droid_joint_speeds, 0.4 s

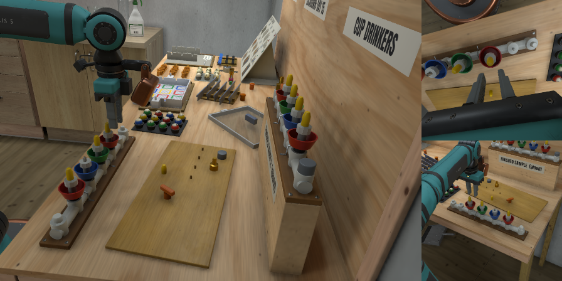R joints -14 -18 113 0 84 15, 463 99 130, 0 0 -100, 2 100 0, 26. Camera 729 -625 496, -3 88 -48, 100 6 6

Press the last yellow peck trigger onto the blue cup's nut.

[0.18, 0.28, -0.08, 0.00, -0.22, -0.18, 0.75]
